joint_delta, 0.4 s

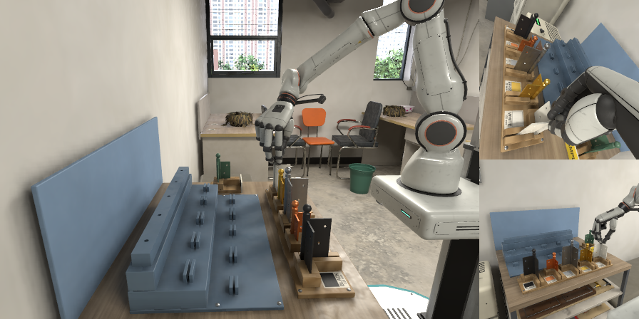R joints 32 9 117 29 71 -135, 517 -110 88, 6 4 -100, 57 82 7, 0, tips 22 52 176, 34 71 177, 9 78 177, -15 61 79, -31 60 72. Torso joints 485. Base. Camera 675 801 359, -3 -96 -29, -100 4 0

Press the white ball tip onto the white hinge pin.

R500498499495504503499t500504499i499499500m500498500r500501500l501500501 B500500500
